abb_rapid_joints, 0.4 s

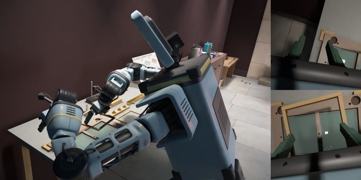R joints 117 0 -92 100 -120 96 102, 476 77 145, 49 -5 -87, -6 -100 2, 108. L joints 84 60 -47 118 -125 82 43, 564 310 181, 59 -5 -81, -8 -100 0, 50. Torso joints 392. Base. Camera -104 914 707, 36 -86 -37, -91 -42 8
T_ROB_R: MoveAbsJ [117.1,-0.4,-92.1,100.0,-119.9,96.2,102.2], vmax, fine, tool0;
T_ROB_R: g_MoveTo 108.4;
T_ROB_L: MoveAbsJ [83.6,59.6,-46.8,118.2,-124.8,82.5,43.4], vmax, fine, tool0;
T_ROB_L: g_MoveTo 50.4;
Set_torso [391.9];
Set_base [0.0,0.0,0.0];

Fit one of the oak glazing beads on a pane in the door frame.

T_ROB_R: MoveAbsJ [117.1,-1.0,-92.1,99.2,-119.9,96.2,101.9], vmax, fine, tool0;
T_ROB_R: g_MoveTo 110.0;
T_ROB_L: MoveAbsJ [83.4,59.9,-46.7,117.8,-124.7,81.9,43.0], vmax, fine, tool0;
Set_base [-20.2,-34.8,-5.9];
